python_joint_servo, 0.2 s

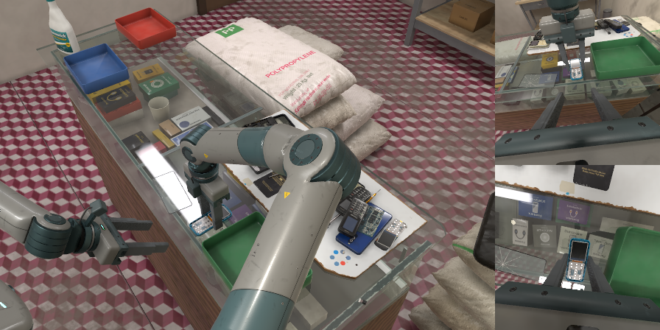R joints 117 22 -127 99 -67 63 106, 613 -120 12, 0 0 -100, -69 -73 0, 46. L joints 96 33 -98 145 -139 70 80, 499 -12 67, 54 -51 -67, -69 -73 0, 68. Torso joints 682. Camera -62 -363 934, 68 14 -72, 17 -99 -4
right.servo_j([2.042, 0.392, -2.208, 1.727, -1.166, 1.102, 1.851])
right.gripper.move(0.046)
left.servo_j([1.669, 0.568, -1.704, 2.523, -2.425, 1.217, 1.398])
left.gripper.move(0.068)
torso.move(0.682)

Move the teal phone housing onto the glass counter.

right.servo_j([2.041, 0.394, -2.209, 1.726, -1.166, 1.103, 1.848])
right.gripper.move(0.066)
left.servo_j([1.670, 0.567, -1.705, 2.521, -2.424, 1.216, 1.395])
